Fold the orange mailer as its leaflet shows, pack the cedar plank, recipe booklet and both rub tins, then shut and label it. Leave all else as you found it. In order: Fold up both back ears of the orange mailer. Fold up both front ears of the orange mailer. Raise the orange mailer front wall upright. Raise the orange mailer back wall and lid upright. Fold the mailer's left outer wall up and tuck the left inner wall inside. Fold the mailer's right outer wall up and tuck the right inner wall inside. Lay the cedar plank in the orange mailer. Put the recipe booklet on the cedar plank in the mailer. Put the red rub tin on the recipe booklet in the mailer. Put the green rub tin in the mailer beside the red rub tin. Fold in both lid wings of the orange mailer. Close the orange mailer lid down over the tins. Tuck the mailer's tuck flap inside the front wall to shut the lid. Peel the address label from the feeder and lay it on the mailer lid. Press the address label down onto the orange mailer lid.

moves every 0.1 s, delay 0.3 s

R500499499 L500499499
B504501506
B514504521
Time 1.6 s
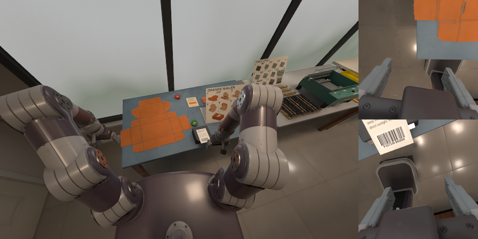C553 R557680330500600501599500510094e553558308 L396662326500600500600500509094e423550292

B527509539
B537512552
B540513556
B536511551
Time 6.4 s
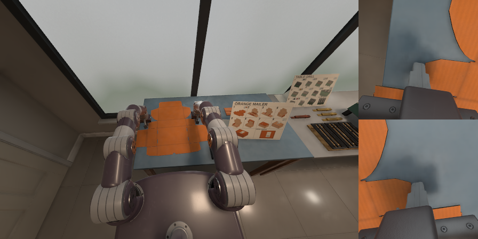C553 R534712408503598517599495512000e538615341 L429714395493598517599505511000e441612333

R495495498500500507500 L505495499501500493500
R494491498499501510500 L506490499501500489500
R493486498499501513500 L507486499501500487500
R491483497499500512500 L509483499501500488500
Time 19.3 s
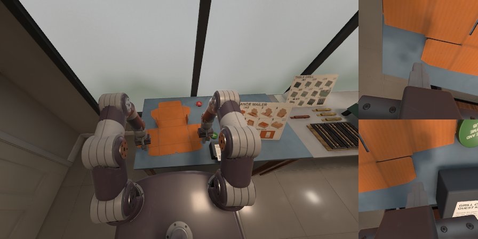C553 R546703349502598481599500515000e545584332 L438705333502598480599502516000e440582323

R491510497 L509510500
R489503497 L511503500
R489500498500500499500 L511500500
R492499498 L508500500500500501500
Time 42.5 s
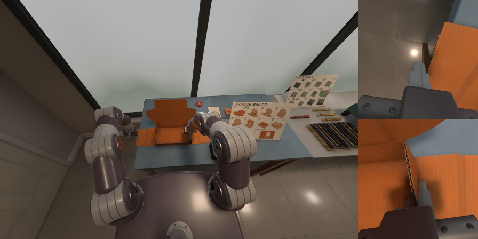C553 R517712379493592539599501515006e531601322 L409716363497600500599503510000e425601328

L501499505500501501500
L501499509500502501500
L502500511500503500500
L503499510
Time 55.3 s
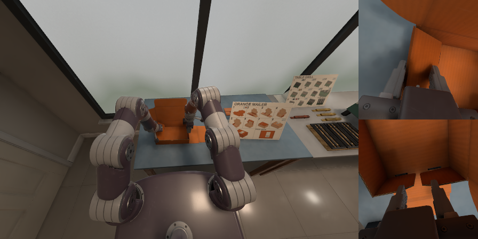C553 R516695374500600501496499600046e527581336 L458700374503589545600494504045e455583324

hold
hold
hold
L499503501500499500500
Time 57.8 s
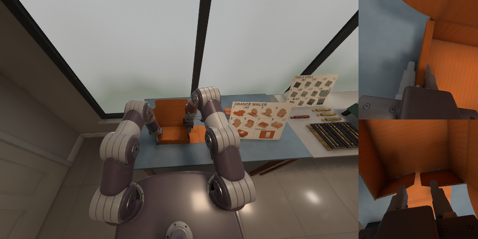C553 R516695374499600501497499600043e526581336 L453711375490590543599508506016e458592329

hold
hold
L498502499500499500507
L499503499500499498500
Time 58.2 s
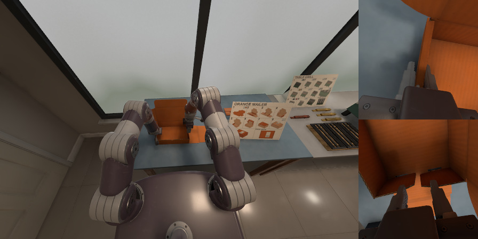C553 R516695374499600501497499600044e526581336 L453711375491590543600507506015e457592328

L499506499
L498509499500499499500
L498513499
L498516499500499500500
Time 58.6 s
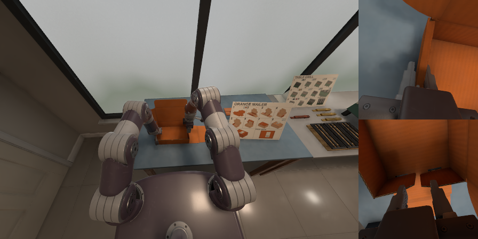C553 R516695374499600501497499600044e526581337 L453711375493590543600505506015e456593328

L498518499
L498520499
L498519500501500500500
hold
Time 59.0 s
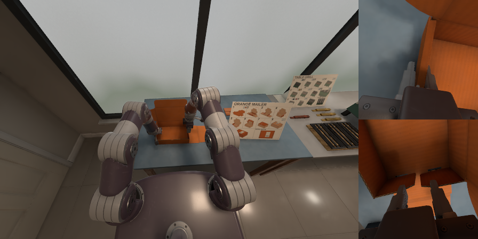C553 R515695375499600501497499600043e526582337 L453712375494590543600504506015e455594329

hold
hold
R498507497499508499503 L498515500
R495506496499517499511 L498512500
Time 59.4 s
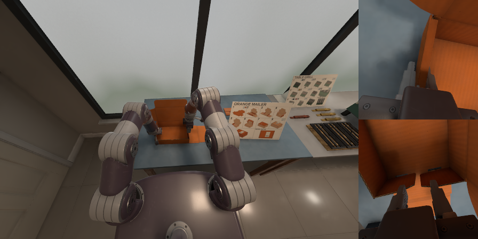C553 R515695375499600501497499600043e526582338 L453712376495591542600503506015e455594330

R493507496499521499500
R494506496499521500488
R500495497500516500500
R507482501501514500488
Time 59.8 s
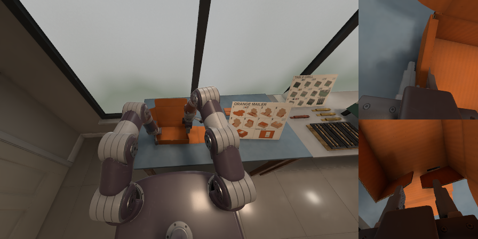C553 R514695374500600501516499599053e525581337 L453712375495591541600503505015e455594329

R520484503502520501500
R532494504503529501487
R539502505503534501500
R540504506504536502491
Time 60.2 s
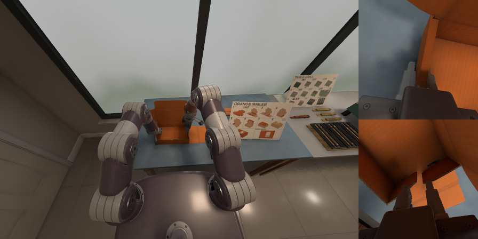C553 R517690373499600502540498592028e528577335 L453712375495591541600503506015e455594329

R541505505504535501500
R542507505503535501495
R544515504500532500500
R546524503498530499500
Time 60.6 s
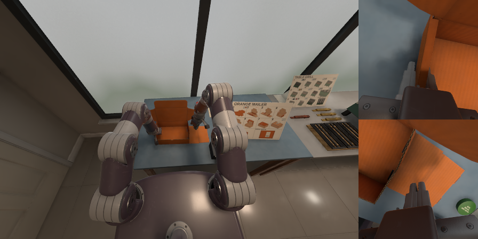C553 R534692375499600507579497561003e538576336 L453712375495591541600503506015e455594329

R545531502496526498500
R541533501495522498500
R531532501496515498500
R519529500498509499500
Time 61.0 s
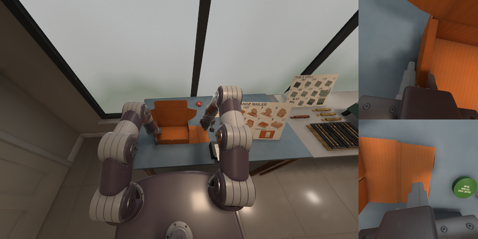C553 R553700377501600505598497522000e550584339 L453712374495591541600503506015e455594328

R508523500499504499500
R501516500
R499508501
hold
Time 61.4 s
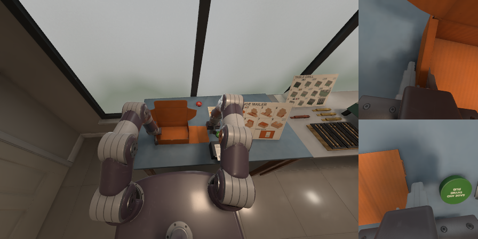C553 R562712377503600500600497506000e556596342 L453712374495591541600503506015e454594328

hold
R494502500
R490501499500501500500
R486501499
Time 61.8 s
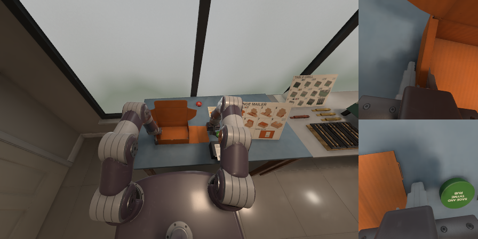C553 R563713378503600501600497506000e556598343 L453713375495591541600503506015e455594329

R486501499
R490500499499499502500
R494500500499499506500
R494497499499500509500
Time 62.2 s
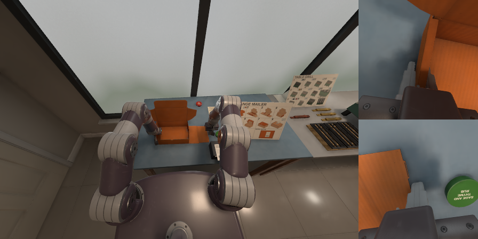C553 R559713377503600501600497505000e553597343 L453712375495591541600503506015e455594329

R494494499499500512500
R493488499498500515500
R492484499498500516500
R488480499499500516500
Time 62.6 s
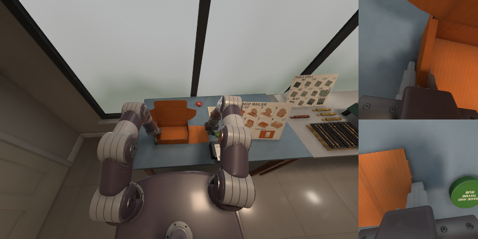C553 R558712377492600500600508505000e557596342 L452713375495591541600502506015e454594328

R483478499499499516500
R477478499499499513500
R473482498499499510500
R471487498
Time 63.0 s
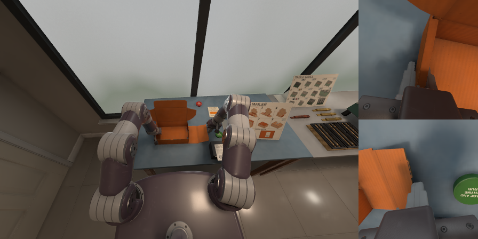C553 R555704377471596499596529505000e563593340 L452713375496591541600502506015e454594329

R472496498
R474509498
R478522498500500499500 L500511500
R484535498499500497500
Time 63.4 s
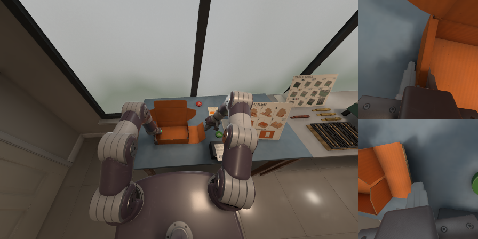C553 R546697377464593499593536505000e560588339 L452713375495591541600503506015e454594329

R492530502500499496500
R497526499501499495500
R498522499501500495500
hold
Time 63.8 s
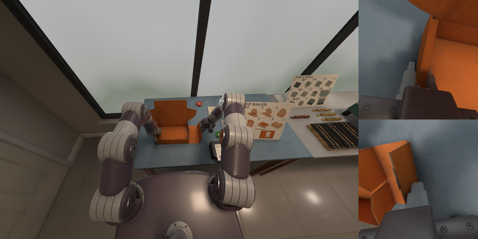C553 R541706376467594498594533504000e556594341 L452712374495591541600503506015e455594328

R499500501
R498491500
R497485500
R494481501502500498500
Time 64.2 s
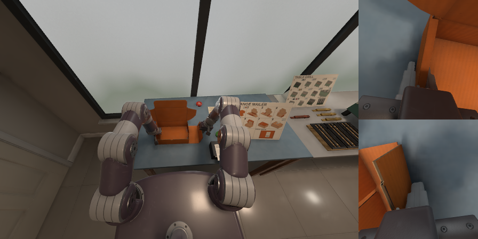C553 R540712376471596499595529504000e554598342 L452713375495591541600503506015e455594329

R492478501504500495500
R489477500508502486500
R486476500511503480500
R481478500513502483500
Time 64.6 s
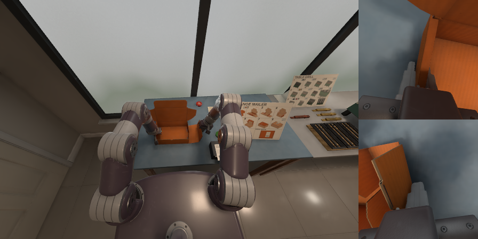C553 R538705376474596502596526505000e551590341 L452713375495591541600503506015e454594329

R479482501512501490500
R478486501512500496500
R475488500512499501500
R472491500513499503500
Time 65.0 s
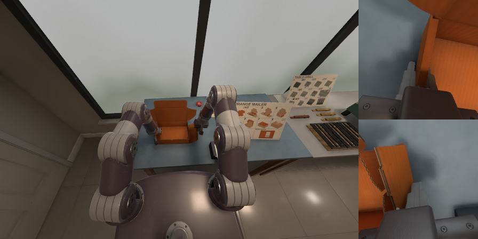C553 R533695376496598519600503504000e538577336 L453713375495591541600503506015e455594329

R470494499513499505500
R475499500511500506534
R485504502508501505500
R494506505505503504540
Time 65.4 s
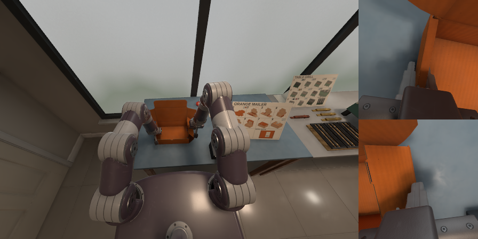C553 R523690375493592538600505506000e532572332 L453713375495591541600503506015e455594329

R498506507502504503540
R497508506501504504540
R494513504501503507519
R489512502501502507500
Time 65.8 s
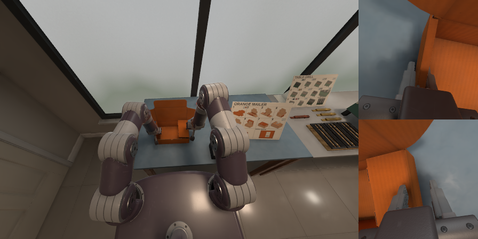C553 R520691376489588546599511503071e530574332 L452713375495591541600503507015e455594329

R483505502500501504492
R482500501500501500468
R485498501
R491499501500499500490
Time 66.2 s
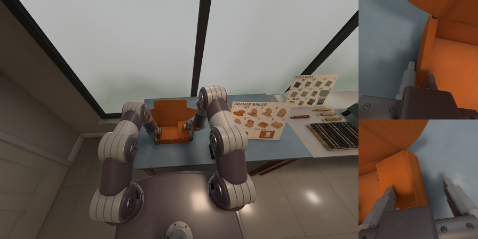C553 R515694377484587547598519500081e529578334 L452713375495591541600503507015e455594329

R496500501499497501500
R499503500498496501500
R500506500497495500500
R500508500498496499500
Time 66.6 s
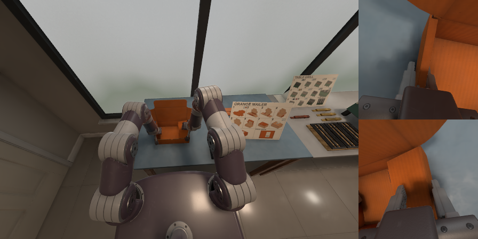C553 R511693377483587546598519501048e526577333 L453713375495591541600503507015e455594329

R500509500498497497500
R500507500499498497500
hold
hold
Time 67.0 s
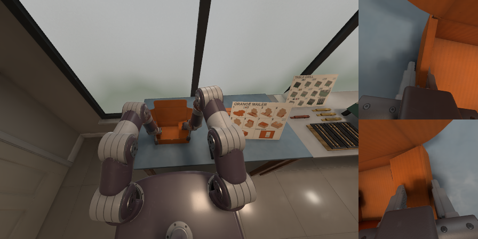C553 R511696377482588543598517506047e527579334 L453713375495591541600503507015e455594329

hold
R500507502500500494500
R501513504501499490497
R502516503501500489500
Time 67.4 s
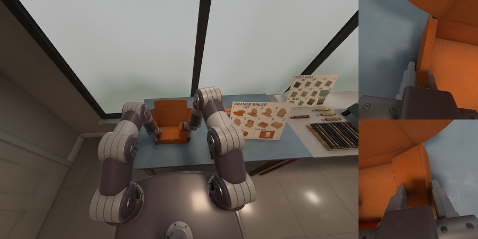C553 R511696377483589543598516507047e527580334 L453713375495591541600503506015e455594329

R504517501501501490495
R503518501501501492500
R502519501501500493500
R504516501500500494500
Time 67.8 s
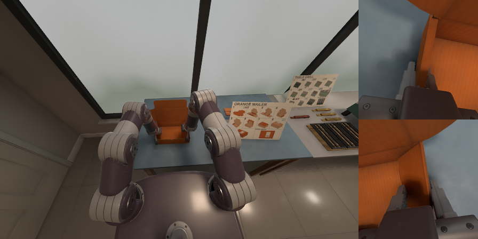C553 R512702377495590543600503506040e522585335 L453713375495591541600503506015e455594329

R507510501500500494478
R509505501500500494500
R506505500500500495490
R505504500500500497490
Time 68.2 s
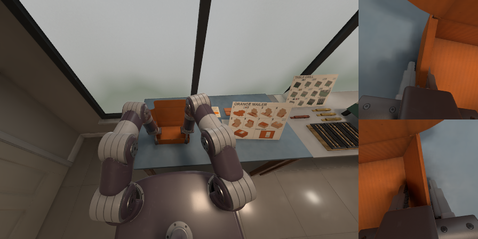C553 R514708378502590544600494506022e519590337 L452713375495591541600502506015e454594329

R504504500
hold
R504504500500501498493
hold
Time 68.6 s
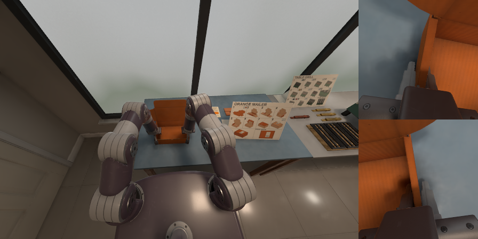C553 R516708378504590544599492507015e520591337 L453713375495591541600503506015e455594329

hold
R502505500501500499507
R501506500500500501500
R501509500500500501500
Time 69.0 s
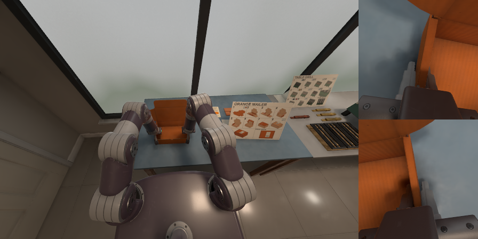C553 R516708379503590544600493506015e520590337 L453713375495591541600503507014e455594329

R501513500500500501500
R501516499
R502518499
R502520499
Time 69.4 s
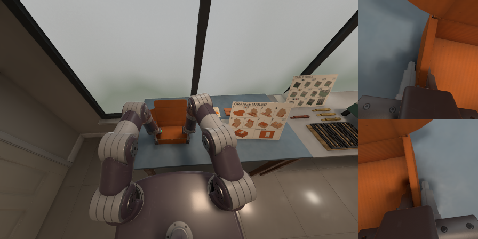C553 R516709379501590544600496506015e521591338 L453713375495591541600503507015e455594330

R501521499500499500500
R501520499
hold
R502518500
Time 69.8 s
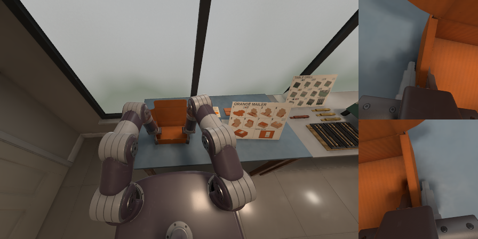C553 R516710379500590544600497505015e522593339 L453713376495591541600503507014e455595330

hold
hold
R500510502502495501500 L499506495503498499500
R498503504502491502500 L498502489503496498500
R495502507502487501500 L497501481502491498500
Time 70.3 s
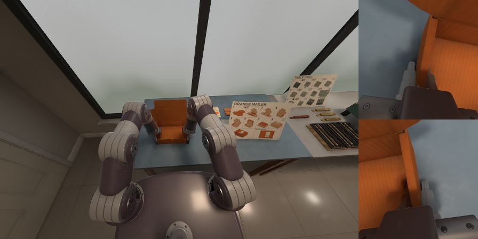C553 R516711379500591542600498505014e522593339 L453713376495591541600503507014e455595330

R492502509503483499500 L497501474502486499500
R491502508504483498500 L498501472503484501500
R492502507504486499500 L500501475502485504500
R495502504503492499500 L500502485502491504500
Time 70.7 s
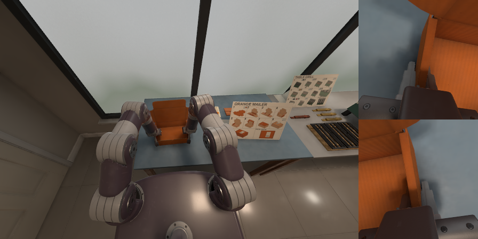C553 R514710379493591540598499518014e524592337 L452712368492591540598501518014e456592326

hold
R499503501
L500502500502499502500
hold
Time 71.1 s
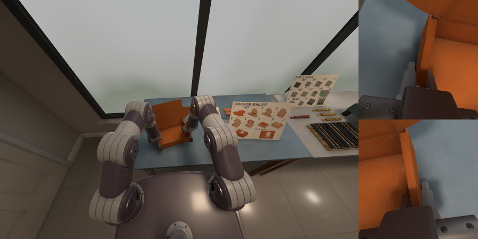C553 R511710381487591540594498535014e524593338 L451712360484591539594503534014e460591326

L500502500
L500502500502499501500
R499501501 L500501500502501498500
R499500501504501500511 L499500500502503494512
R499499501 L499500500501504492500
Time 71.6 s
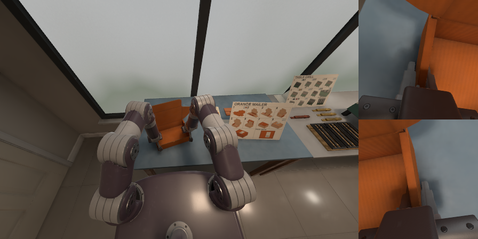C553 R511710381487591539594498535014e525593338 L452712360484591538594503534014e460591326

R500499500503500500522 L498500499501504493517
L499500500501502496500
L500499500501501498500
hold
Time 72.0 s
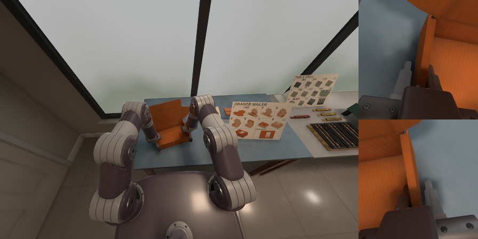C553 R511710381488590541594497535036e524593337 L452712360493592539595495531037e455590324

R501498499 L500496499
R502488497499500499500 L502484496498500497500
R502474494496500499500 L504469492496499495500
R503460491494500498500 L505455488494498495500
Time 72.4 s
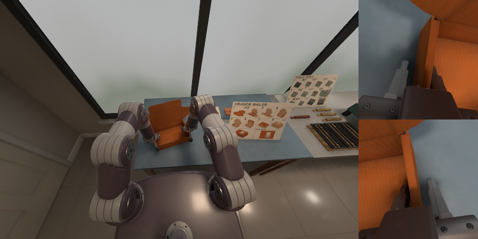C553 R511710381488590541594497535036e524592337 L452712360496592540595492529037e454590324

R504456488493500497500 L505451485492498497491
R504462482490500497500 L504460479489503500500
R504472475488500497500 L502473474486509503500
R504481476489500497500 L499483476487511503491
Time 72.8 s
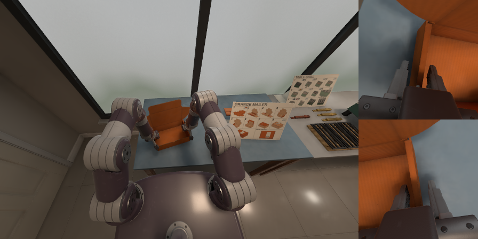C553 R512698378490593536594497535036e526579332 L453698356501594535594488532037e453574317

R503490483493500497500 L498489484490509502500
R501497489496500498500 L498496487494506501500
R501500491497500499500 L499500490496503501500
R501500491497500499500
